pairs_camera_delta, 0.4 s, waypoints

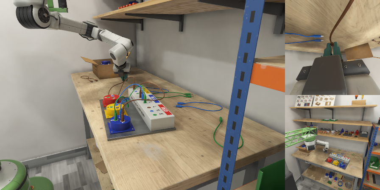R -112 -105 1217, 10 55 83, -99 -3 14, 11. Base. Camera 387, -1 -94 -33

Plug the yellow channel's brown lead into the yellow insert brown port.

position x=-71 y=+7 z=-93 rotation rx=-23.0 ry=-15.6 rz=-5.4 grip=-10 | base forward=+0 left=+0 turn_left=+0.0
